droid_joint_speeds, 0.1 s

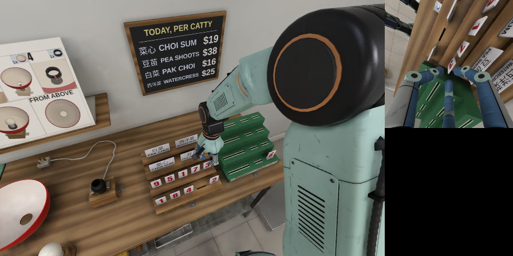R joints -9 19 118 -3 36 0, 401 64 939, -1 -1 -100, 98 20 -2, 24, tips 0 -20 146, 17 10 146, -17 10 146. Torso joints 285. Base. Head -10 48. Camera 49 196 1535, 66 -12 -74, -18 -98 0

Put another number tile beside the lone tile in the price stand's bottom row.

[-0.54, 0.09, -0.14, -0.09, 0.06, 0.61, 0.83, 0.000, 0.000, 0.000, 0.000, 0.000, 0.000, 0.000, 0.000, 0.000, 0.000, 0.000, 0.000, 0.00, 0.00, 0.00]
